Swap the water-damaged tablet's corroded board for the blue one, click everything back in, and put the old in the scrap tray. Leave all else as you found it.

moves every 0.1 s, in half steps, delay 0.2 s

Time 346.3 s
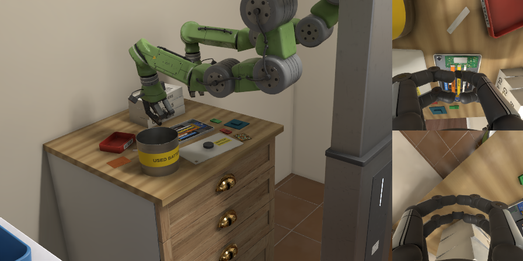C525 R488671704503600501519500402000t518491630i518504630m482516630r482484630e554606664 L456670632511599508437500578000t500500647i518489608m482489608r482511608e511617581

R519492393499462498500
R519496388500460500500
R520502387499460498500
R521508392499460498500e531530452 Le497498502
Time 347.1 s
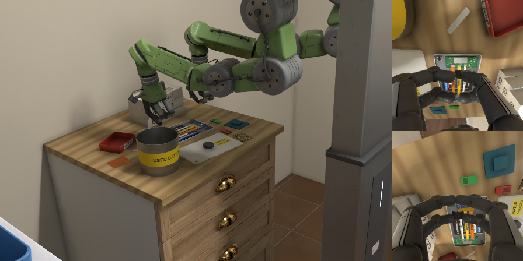C525 R494672666502600503562501421000t518491630i518504630m482516630r482484630e567617644 L456670632511599508437500577000t500500647i518489608m482489608r482511608e511617581

R502564496498498501500
R503524500t500502500
hold
hold
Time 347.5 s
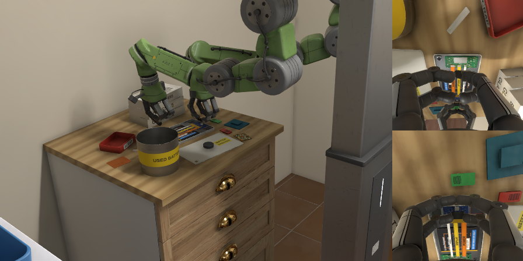C525 R495685664503600502564500423000t518491630i518504630m482516630r482484630e568622643 L456670632511599508437500577000t500500647i518489608m482489608r482511608e511617581

Rt500502499m500498499r500502499
hold
hold
R500502500t500501499i500498498
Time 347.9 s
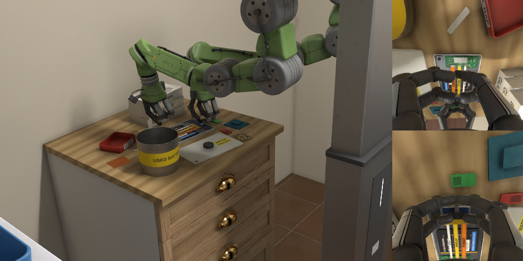C525 R495685664502600502564500423000t518492631i518504631m482516630r482484630e568623643 L456670632510599508437500577000t500500647i518489608m482489608r482511608e511617581

R500504500500502500500
R500506500
R501506502
R503506500
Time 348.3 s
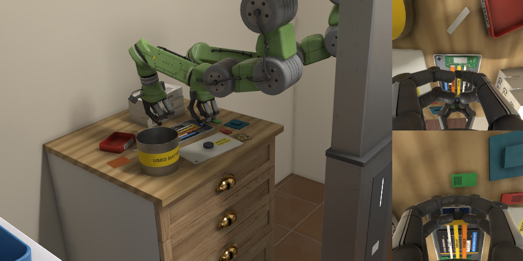C525 R494686664503600502563500422000t518491630i518504630m482516630r482484630e568623643 L456670632511599508437500577000t500500647i518489608m482489608r482511608e511617581

R503506500
R502506499
R502506499
hold
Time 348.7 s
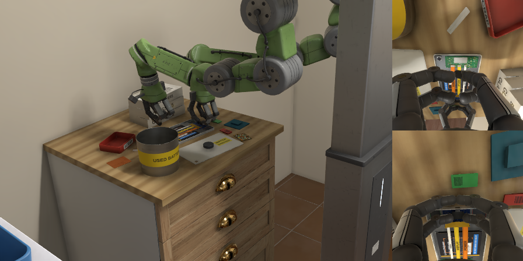C525 R494688665502600502563500422000t518491630i518504630m482516630r482484630e568623643 L456670632511599508437500577000t500500647i518489608m482489608r482511608e511617581

R503500500
hold
hold
hold
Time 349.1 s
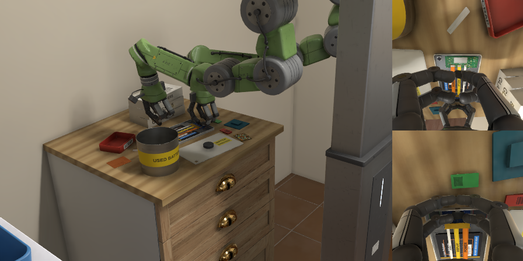C525 R494688665502600502563500422000t518491630i518504630m482516630r482484630e568623643 L456670632511599508437500577000t500500647i518489608m482489608r482511608e511617581

R503500500500502500500
Rt500498500i500502500m500499500r500501500
Rt500492500i500510500m500503500r500497500
Rt500488501i500516501m500505501r500494501
Rt500489500i500515500
Rt500494500i500510501m500504501
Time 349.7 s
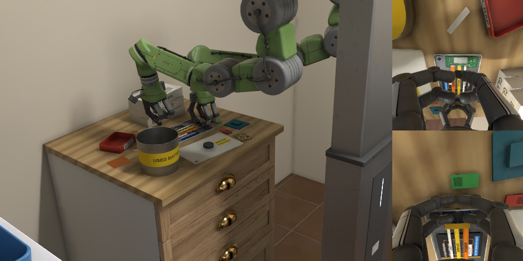C525 R494688665502600502562500422006t518487630i518509630m482517630r482484630e568623643 L456670632511599508437500577000t500500647i518489608m482489608r482511608e511617581

R502498499
Rm500501500
hold
hold
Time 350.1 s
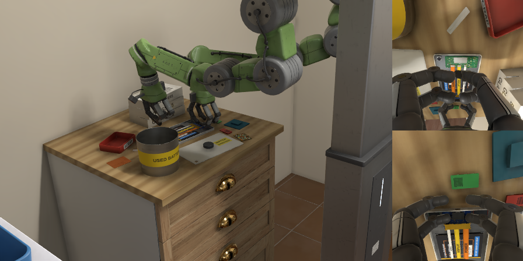C525 R494688665502600502562500422027t518479630i518521631m482522631r482479631e568623643 L456670632511599508437500577000t500500647i518489608m482489608r482511608e511617581

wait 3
R503492500
R503484500
R502480499502498499500
R502478499503494498500
R502484499
